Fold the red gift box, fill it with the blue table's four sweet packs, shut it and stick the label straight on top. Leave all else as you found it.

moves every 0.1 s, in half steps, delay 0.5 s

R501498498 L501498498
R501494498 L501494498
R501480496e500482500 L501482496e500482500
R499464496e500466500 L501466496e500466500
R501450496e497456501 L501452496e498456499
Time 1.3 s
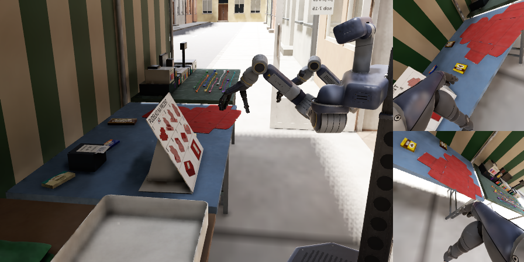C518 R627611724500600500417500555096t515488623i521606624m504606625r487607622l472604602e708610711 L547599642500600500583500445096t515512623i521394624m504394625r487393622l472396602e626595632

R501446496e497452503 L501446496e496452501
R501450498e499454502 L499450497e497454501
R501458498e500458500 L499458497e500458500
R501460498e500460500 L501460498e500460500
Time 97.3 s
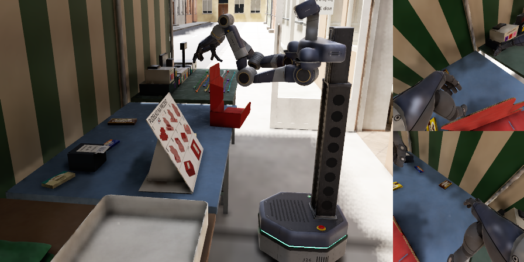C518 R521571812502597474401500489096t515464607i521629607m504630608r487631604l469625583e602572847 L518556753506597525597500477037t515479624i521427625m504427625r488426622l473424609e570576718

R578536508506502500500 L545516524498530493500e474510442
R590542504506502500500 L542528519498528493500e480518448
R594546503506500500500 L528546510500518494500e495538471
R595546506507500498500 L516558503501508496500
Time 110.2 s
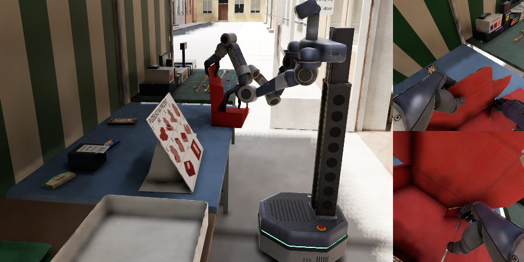C518 R556630776497599483401500517066t515506625i521587626m504588625r488588622l473590609e626627826 L528580758514596524594495466000t517460623i522448625m504449624r487451622l472451609e571596707

R497500480i500504499m501514499l499507496
R498500482i500498501m501512498r500502500
hold
hold
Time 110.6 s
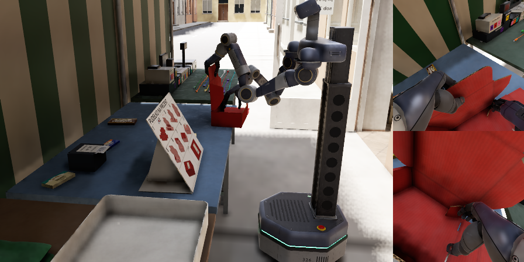C518 R555630773497598481401500517089t515496624i521602625m503597625r487599622l473596606e625628825 L528580758514596524594495466000t517460623i522448625m504449624r487451622l472451609e571596707

Rm502505499
hold
Rm501497500
hold
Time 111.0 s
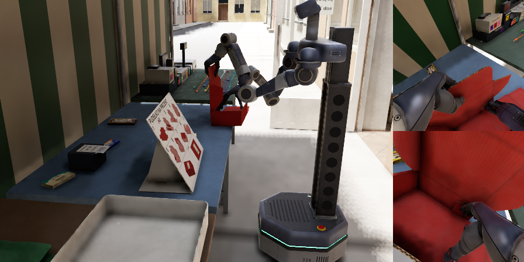C518 R555630770497598479401500516096t515487623i521608623m503609625r487608621l473603603e623628824 L528580758514596524594494466000t517460623i522448625m504449624r487451622l472451609e571596707

Ri500499500
Ri500499501r500499500
Rt500501501l499502499
Rm500500501
Lt502470485l501500500
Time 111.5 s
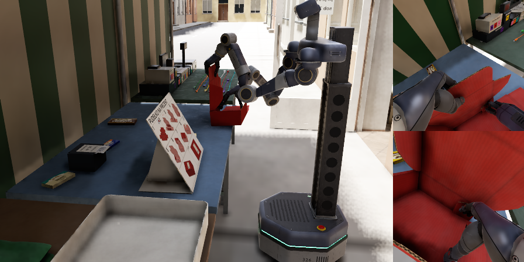C518 R555630770497598479401500516096t515487622i521607623m504608625r487608621l473603603e623628824 L528580758514596524594495466000t517460623i522448625m504449624r487451622l472451609e571596707

hold
Rm500501500
R500496500
R504480506m500502499
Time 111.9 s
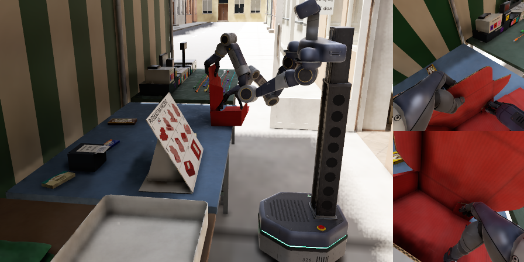C518 R555630770497598480401500516096t515487623i521607624m504606625r487607621l472604602e623628824 L528580758514596524594494466000t517460623i522448625m504449624r487451622l472451609e571596707

R507460515
R513442528499500502500e479474524
R521436541495500502500e491476531
R539456565488498504500e552508520
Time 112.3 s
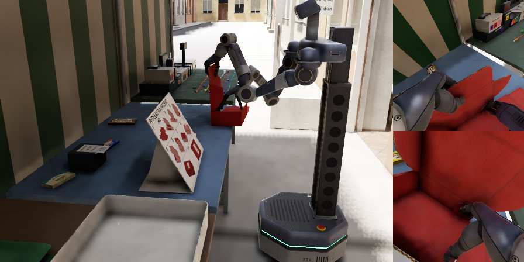C518 R555630770497598480401500516096t515488623i521606624m504605626r487607621l472605602e623628824 L528580758514596524594494466000t517460623i522448625m504449624r487451622l473451609e571596707

R552482582480496508500e613542493
R558498588478496509500m500499500e638558457 L504514499
R560510589477494511500e625554423 Li498518491l499500500
R555522589477494511500
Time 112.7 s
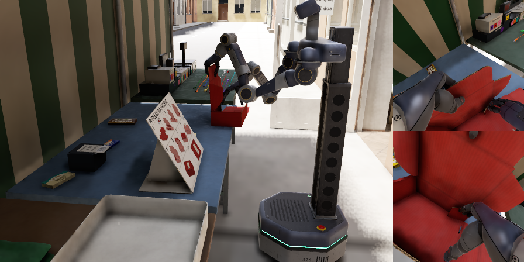C518 R557621774496598479401499516096t515488623i521606624m504607625r487607621l472605602e620623829 L528580758514596524594494466000t517460623i522448625m504449624r487451622l473451609e571596707

R554532587478496509500
R554544582482494509500e516528400 Ll501501500
R551554579484494509500e489520418
R549560577482494509500e484510450
